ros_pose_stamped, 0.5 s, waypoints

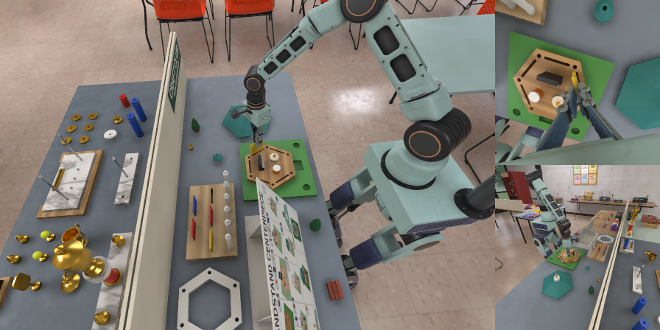R 424 -299 857, 0 11 -99, 47 -88 -10, 4. Base. Camera 539 366 1659, -6 -57 -82, -99 14 -2
pose: {position: {x: 0.4240, y: -0.2993, z: 0.8571}, orientation: {x: -0.969, y: -0.240, z: -0.012, w: 0.053}}
gripper: {position: 0.0045}
base: {forward: 0.0000, left: 0.0000, turn_left: 0.000}

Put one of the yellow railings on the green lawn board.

pose: {position: {x: 0.4183, y: -0.3018, z: 0.8521}, orientation: {x: -0.971, y: -0.231, z: -0.011, w: 0.055}}
gripper: {position: 0.0000}
